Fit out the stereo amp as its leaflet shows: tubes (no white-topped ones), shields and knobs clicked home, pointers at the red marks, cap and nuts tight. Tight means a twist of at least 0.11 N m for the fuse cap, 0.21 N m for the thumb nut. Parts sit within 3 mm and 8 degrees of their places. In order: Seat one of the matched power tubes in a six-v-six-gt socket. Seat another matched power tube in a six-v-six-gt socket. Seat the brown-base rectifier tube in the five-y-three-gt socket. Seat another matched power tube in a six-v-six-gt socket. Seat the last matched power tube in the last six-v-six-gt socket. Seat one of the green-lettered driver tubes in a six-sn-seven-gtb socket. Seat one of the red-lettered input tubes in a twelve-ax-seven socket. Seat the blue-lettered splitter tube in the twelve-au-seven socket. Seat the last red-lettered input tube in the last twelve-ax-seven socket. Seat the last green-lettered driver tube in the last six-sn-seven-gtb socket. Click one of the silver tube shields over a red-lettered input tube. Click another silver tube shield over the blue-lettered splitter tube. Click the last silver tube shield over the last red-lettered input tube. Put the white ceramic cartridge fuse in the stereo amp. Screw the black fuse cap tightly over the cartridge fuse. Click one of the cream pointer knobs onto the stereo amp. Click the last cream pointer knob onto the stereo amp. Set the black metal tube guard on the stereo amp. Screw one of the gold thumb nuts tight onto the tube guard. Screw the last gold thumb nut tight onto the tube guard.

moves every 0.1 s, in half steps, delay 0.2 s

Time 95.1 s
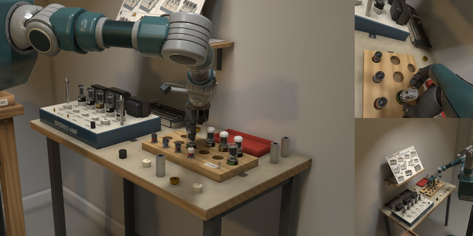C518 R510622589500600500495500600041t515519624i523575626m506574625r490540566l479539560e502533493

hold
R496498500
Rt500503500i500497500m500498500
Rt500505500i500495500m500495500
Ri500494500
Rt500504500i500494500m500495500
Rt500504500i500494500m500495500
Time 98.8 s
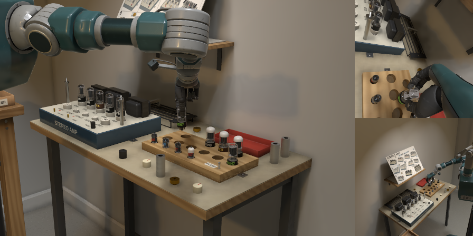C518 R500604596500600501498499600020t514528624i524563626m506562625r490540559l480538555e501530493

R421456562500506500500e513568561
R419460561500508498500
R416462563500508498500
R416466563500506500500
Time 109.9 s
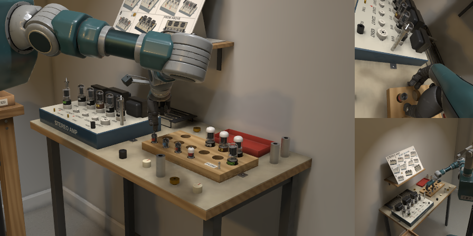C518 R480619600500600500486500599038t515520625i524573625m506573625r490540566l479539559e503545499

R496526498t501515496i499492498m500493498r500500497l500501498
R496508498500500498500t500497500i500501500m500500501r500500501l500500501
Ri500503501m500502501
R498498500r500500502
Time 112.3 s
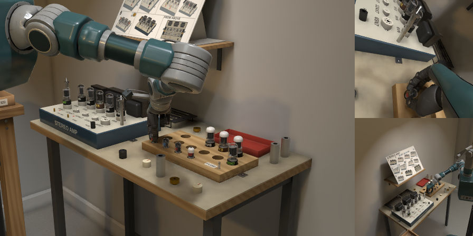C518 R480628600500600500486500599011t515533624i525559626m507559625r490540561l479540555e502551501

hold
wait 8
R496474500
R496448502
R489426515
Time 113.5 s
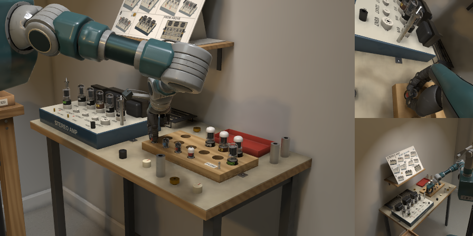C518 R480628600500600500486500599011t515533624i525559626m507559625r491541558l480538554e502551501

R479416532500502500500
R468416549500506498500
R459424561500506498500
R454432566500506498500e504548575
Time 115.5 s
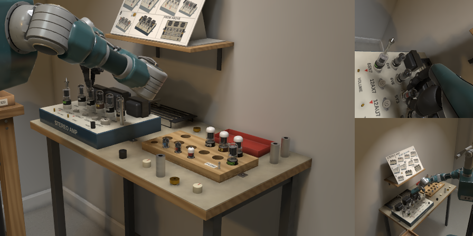C518 R416596654501600499507501600011t515533624i525559626m507559625r491541558l480538554e474575578

R467540513
R486524505
hold
R498500498
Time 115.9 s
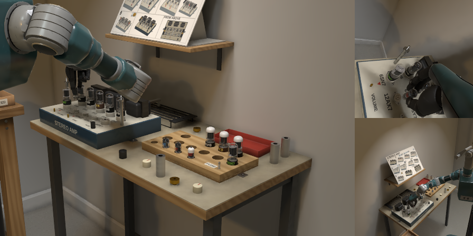C518 R404605660501600500509500600011t515533624i525559626m507559625r491541558l480538554e463579583

hold
hold
hold
R498512500502512500500
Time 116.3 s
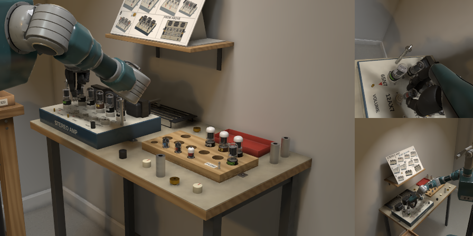C518 R403606660501600500509500600011t515533624i525559626m507559625r491541558l480538554e463580583

R498526500504520498500
R496530498504514498500
R498526498
R498518500
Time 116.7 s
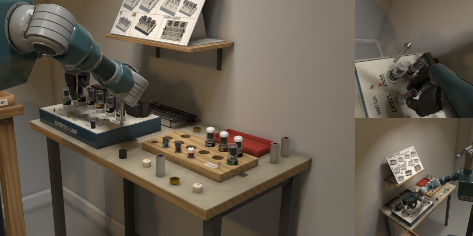C518 R403609661501600502518498598011t515533624i525559626m507559625r491541558l480538554e461582583

R498510500
R498504500
hold
R496502498
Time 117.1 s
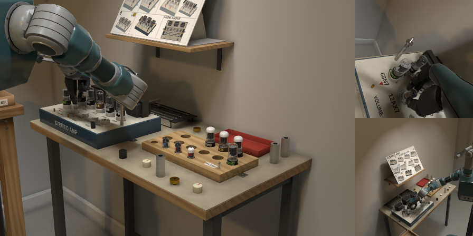C518 R403613661501600503519497598011t515533624i525559626m507559625r491541558l480538554e461584581

hold
R496502498
R498502500
R498502500
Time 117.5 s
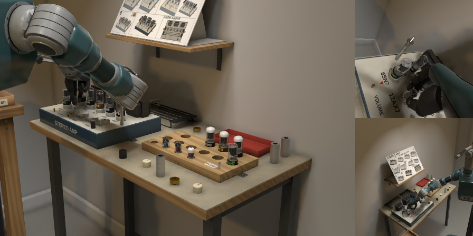C518 R403613661501600503519497598011t515533624i525559626m507559625r491541558l480538554e461584581

hold
hold
R498500498t501505499i498497499m499498499r499499508l499501505
R498504498t502514496i497492498m499494498r499500506l499502504
R498508498t503524491i497487495m499489495r499501501l499502500
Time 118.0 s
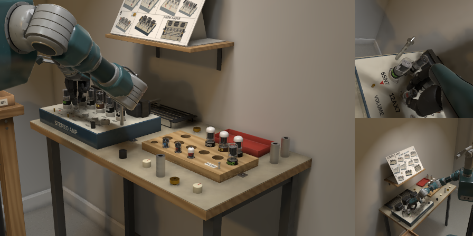C518 R403614661501600503518497598011t515533624i525559626m507559625r491541558l480538554e461584581

R498510500t503529489i497484494m499487494r500500497l501500497
R498514498t504530487i497484493m499487493r500500497l501500498
R498516498t504533486i496483493m499486493r500500497l501501498
R498520498t505534485i496482493m500485493l500500498
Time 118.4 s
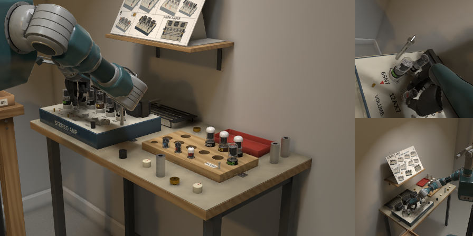C518 R403614661501600503518497598011t514533624i524559626m506559625r490541562l479540556e461585581

Rt505533485r500501497l500500498
R500520498l500500498
hold
Ri496482492r500501498l500501499
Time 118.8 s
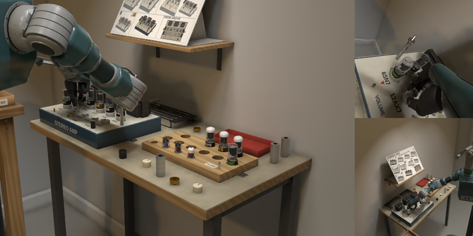C518 R403615661501600504518496598010t514534624i524559626m505559625r490541559l479540553e461585580

R498516498t503526490i497486495m500488495r500501499
R498510498t501509497i500495498m500496498r500500501
R498502498t500499500i501500500m500501500r500499501l500499501e504494502
R498500498t500499500i500501500
R498496498t500499500i499502500m500502500
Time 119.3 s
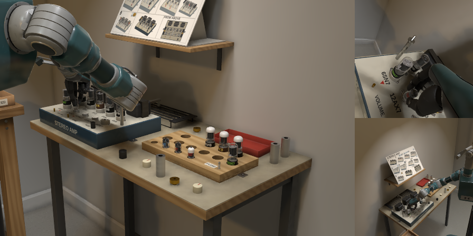C518 R403615661501600503518497598012t514533624i524559626m506559625r490542557l478541552e461585581

R498478496t500499500i500502500m500502500
R500454496t500495500i500507500m500506500r500500501l501500501
R511432489t501491500i500512499m500511500r500498503l501500504
R526426476i499510499m500508500r500499506
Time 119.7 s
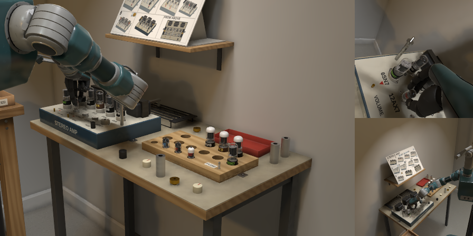C518 R403612661501600503519497598017t514530624i524563626m506562625r490541558l478540553e461584581

R548436460t501496500i500504499l501499503
R563452445498500500500r500501503l500499502e561480463
R573464438i500499500r500500502l500500502
R576472436r500500502l500500502
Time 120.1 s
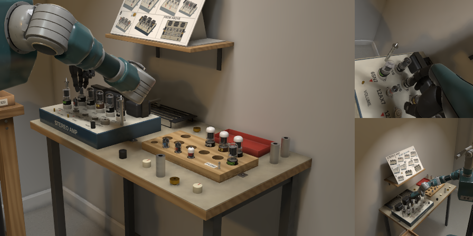C518 R411598654501600503519497598035t515522624i524572625m506571625r490540563l479539557e467579580

R576480434
R576482436
R576486436
R576492434498498502500e560476405
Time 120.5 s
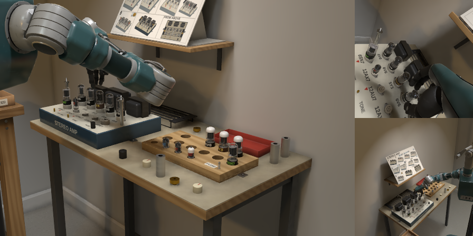C518 R429592641501600502519498598035t515522624i524572625m506571625r490540566l479539559e482577567

R578498434e559470395
R578502434e550466388
R576508434498498500500
R574514434
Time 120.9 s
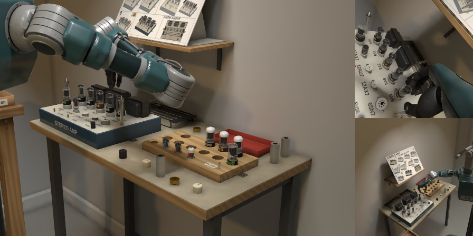C518 R446591627500600502518498598035t515522624i524572625m506571625r490540566l479539559e495572547

R572520434500498498500
R572526436500498498500
R570532436498496500500
R568536435498496500500
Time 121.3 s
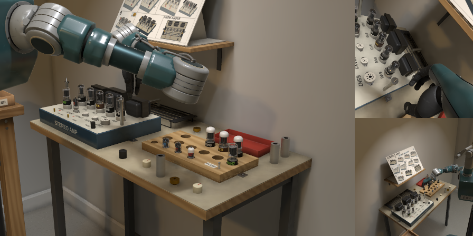C518 R463595613500600501516499599035t515522624i524572625m506571625r490540566l479539559e502562521

R566540437500496500500
R563546439500496500500
R561550441
R553552446500498500500
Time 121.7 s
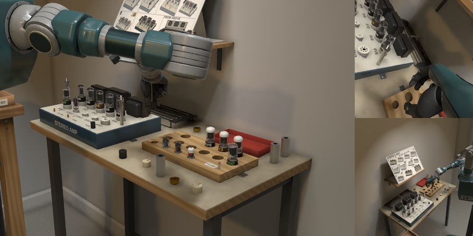C518 R478604600500600500514500599035t515522624i524572625m506571625r490540566l479539559e503544500

R537550461
R520544478500498498500
R507526491
hold
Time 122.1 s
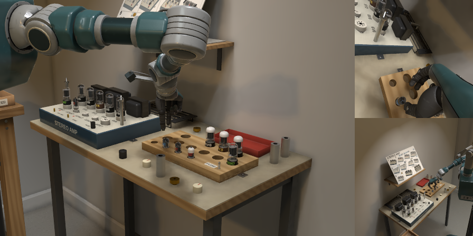C518 R489615590500600500512500599035t515522624i524572625m506571625r490540566l479539559e501530493

hold
hold
R496522500
R496546500498502500500
R498552500
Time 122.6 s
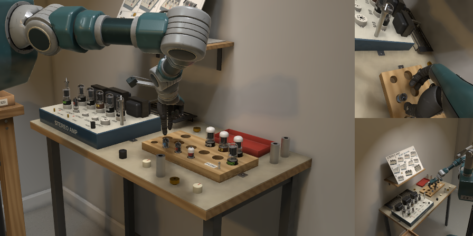C518 R489617589500600500512500599035t515522624i524572625m506571625r490540566l479539559e501531493

R498544500500500500500
R496526498
hold
hold
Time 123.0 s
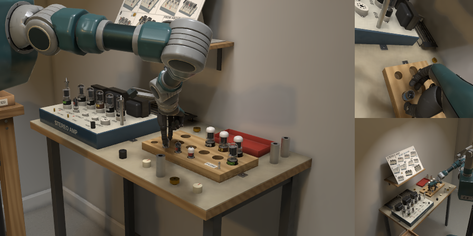C518 R489627590500600500512500599035t515522624i524572625m506571625r490540566l479539559e502538495

hold
Rt500505500i500496500m500495500
hold
Rt500505500i500496500m500495500
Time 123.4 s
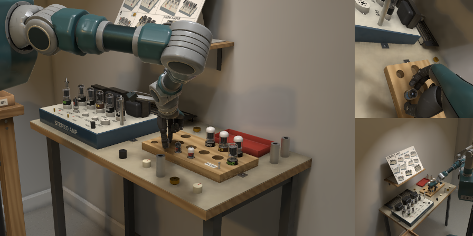C518 R489628589500600500512500599035t515522624i524572625m506571625r490540566l479539559e502538495

Rt500505500i500496500m500495500
Rt500504500i500496500m500495500
Rt500504500i500496500m501495500
Rt500504500i500496500m501495500
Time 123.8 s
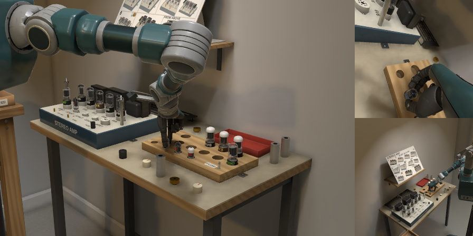C518 R489628589500600500512500599021t515529624i524566625m506564625r490540566l479539559e502538495

Rt500499500i500496500m500501500
Ri500495500m500501499
Rt501513496i499496498m499493497r500500499
Rt502524492i499493497m499488496r500500497l501500498
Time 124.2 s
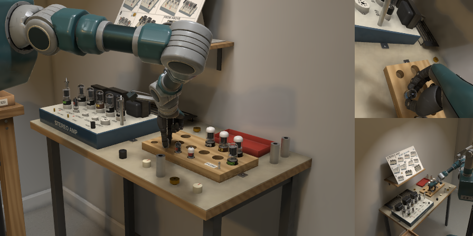C518 R489628589500600500512500599018t515529625i524562626m506562626r490540566l479539559e502538495

Rt502522493m499490497
Rt502523492i498490497m500489495r500500497l501500497
Rt502521493r500500497
Rr500500497l500500497
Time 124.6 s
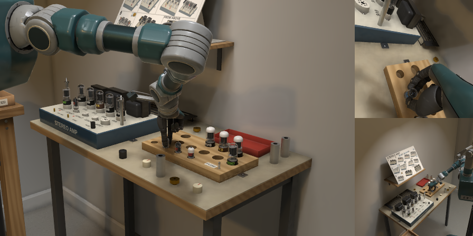C518 R489628589500600500512500599014t515533624i524562625m506560625r490540563l479539557e502538495

Rr500500497
hold
Rr500501498l502498501
hold
hold
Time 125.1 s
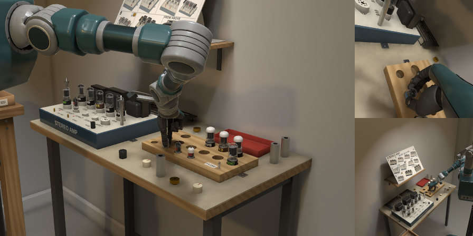C518 R489628589500600500512500599014t516532624i524562625m506560625r491540559l480538555e502538495

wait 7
R496472500
R494444503
R475424510
R454418520500498502500
R435422531500498504500
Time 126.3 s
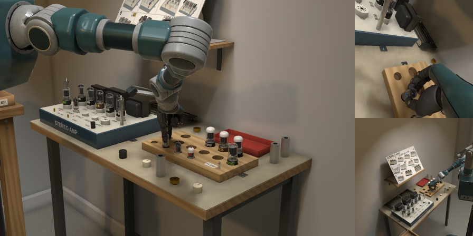C518 R489622590500600500512500599014t516532624i524562625m506560625r491541558l480537555e502535494

R421434537500498504500
R414442541500498502500
R412448545500498502500
R410454549500498502500e508590575
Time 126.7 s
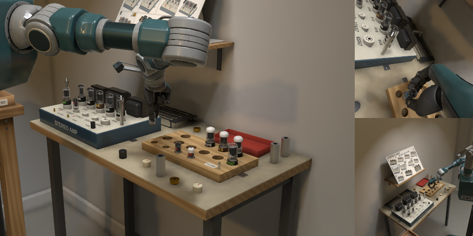C518 R479608594498600500511500599014t516532624i524562625m506560625r491541558l480537555e502537496

R409460551500498502500e502588597
R409468555
R409476559
R412482567
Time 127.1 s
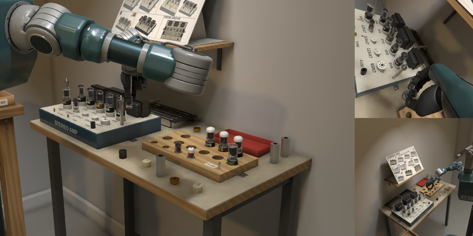C518 R458596605497600500509500600014t516532624i524562625m506560625r491541558l480537555e503557512

R416490571
R419502575
R423510578500502498500
R429518580
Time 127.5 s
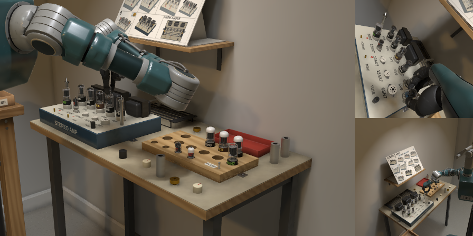C518 R439592619497600499509501600014t516532624i524562625m506560625r491541558l480537555e496573542

R433526583500502498500e443516585
R437534581e444512572
R444540574502500498500
R461544553502500498500
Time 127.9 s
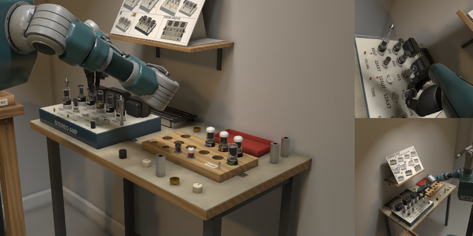C518 R423596637498600499510502599014t516532624i524562625m506560625r491541558l480537555e483578564

R477542530
R491526511
hold
R498500500
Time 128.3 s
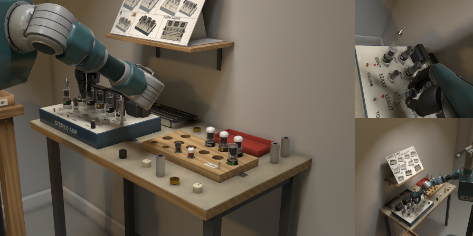C518 R414604649500600499510501599014t516532624i524562625m506560625r491541558l480537555e473582572

hold
R498502500500500498500
R498516496502500496500
R497528494506500495500
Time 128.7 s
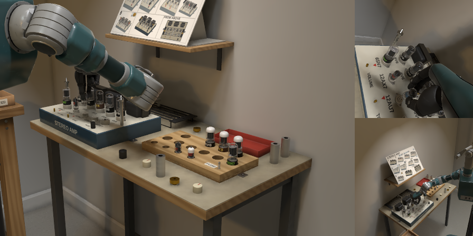C518 R414606649500600499510501599014t516532624i524562625m506560625r491541558l480537555e473582572

R497530494
R498524498
R498516500
R498508500500500498500
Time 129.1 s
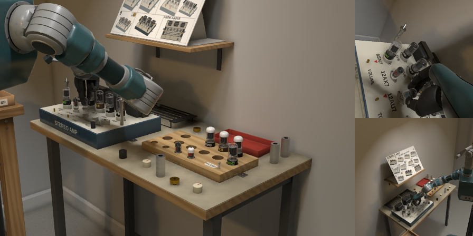C518 R414611649502600502510498599014t516532624i524562625m506560625r491541558l480537555e473584570

R500504498
hold
R498502498
R496502500
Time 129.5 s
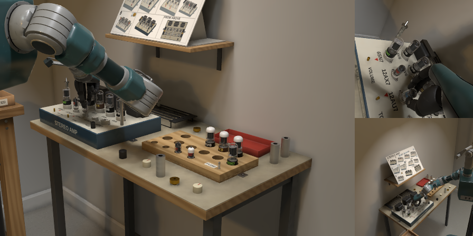C518 R415613649503600502510498599014t516532624i524562625m506560625r491541558l480537555e473585569

R496502500
R498502500
hold
hold
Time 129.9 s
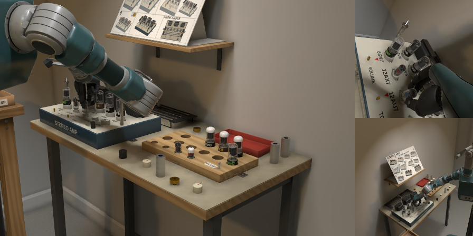C518 R414613649503600502510497599014t516532624i524562625m506560625r491541558l480537555e473585569

hold
R498502498t500508498i499496499m500496498r499500507l499502504
R498506498t501517495i499492498m499492497r499500504l499502502
R496510500t502525491i498488496m499488495r499501500l500501500
R498512500r500500497l501500497
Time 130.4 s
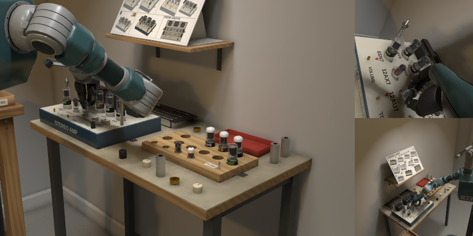C518 R415614649503600502510497599015t516532624i524562625m506561625r491540560l480537556e473585569

R498516498t502527489i498486495m500487494r500500497l501501497
R498520498t503530487i498485495m500486493r500501497
R498522498t504533485i497484494m499484492r500501497l500501498
Rl500500498
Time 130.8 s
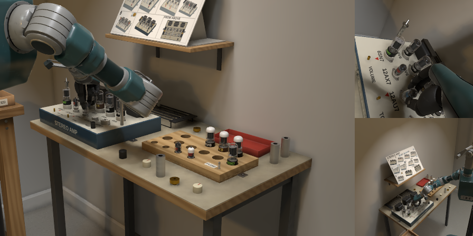C518 R414614649503600503510497599013t516533624i524562625m506560625r490541560l479539555e472586569

Rr500501498l500501498
hold
hold
R500510498t502517494i499492497m501492496
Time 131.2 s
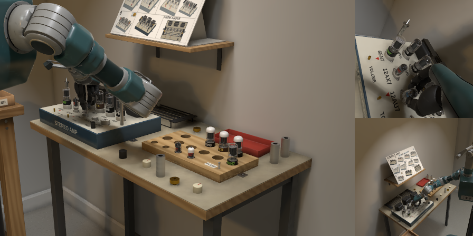C518 R414615649502600503510496599013t515533624i524562625m505559625r490542557l479540552e472586568

R500502498t500499500i500499500m500499500r500499500l500499500
R498500500498500500500i500501500m500501500
R498496498t500499500i500502500m499502500
R498476496t500499500i500502500m500502500e507486509
R500450496i500502500m500503500
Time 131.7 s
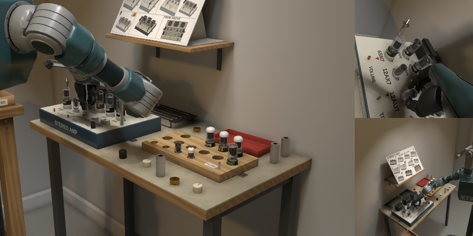C518 R414615649502600502510498599017t515530624i524563625m505561625r490541557l478540552e472586569

R515430487t500493500i499508500m500508500r500499502l501500502
R534422473500502500500i499506500m501507500r500499506l501499505
R558434455500506500500i500503500m501505500
R573452444498506502500m501502500
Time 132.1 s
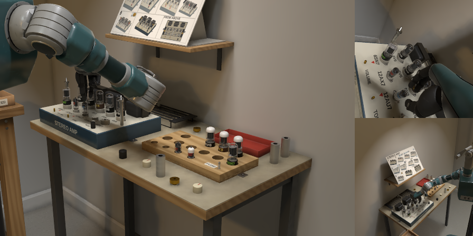C518 R417604647502600502510497599027t515527624i524569625m505567625r490540558l479539553e475582570

R579466438498506502500m501501500r500500502l500500502e564472429
R582476435498506500500r500500502
R584482435500506500500r500500502l500500502
R584488433500506500500r500500502
